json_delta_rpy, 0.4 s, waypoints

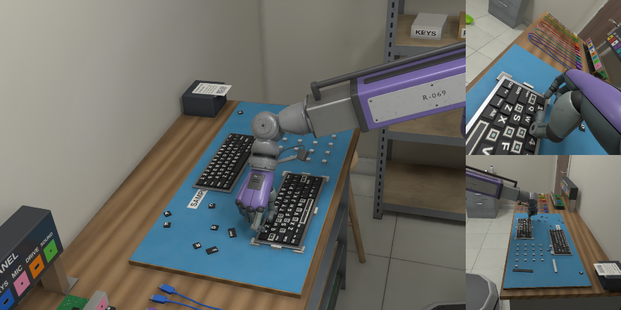R 600 27 38, -8 2 -100, 45 89 -2, 10, tips 17 26 105, 18 69 105, 7 35 79, -8 30 71, -17 30 64. Base. Camera 597 1015 872, 5 -84 -54, -100 -1 -8

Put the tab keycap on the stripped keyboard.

{"arm": {"position": {"x": 85.6, "y": 27.2, "z": 2.8}, "rotation": {"roll": -0.9, "pitch": -3.1, "yaw": -28.5}, "grip": 0.20, "thumb": {"thumb_x": -0.4, "thumb_y": -4.7, "thumb_z": 0.1}, "index": {"index_x": -0.9, "index_y": 5.4, "index_z": -0.4}, "middle": {"middle_x": -0.7, "middle_y": 1.8, "middle_z": 6.5}, "ring": {"ring_x": -0.7, "ring_y": 1.6, "ring_z": 5.4}, "little": {"little_x": -0.5, "little_y": 2.2, "little_z": 5.3}}}
